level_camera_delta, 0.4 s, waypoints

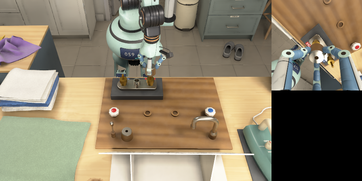R 45 721 809, -1 100 1, -94 0 -35, 38, tips 0 -27 146, 23 13 145, -24 14 145. Base. Camera 1738, -2 73 68, 100 3 0

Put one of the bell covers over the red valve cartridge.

R500520500500500500485t500519492i476488488m524486488 B501500500
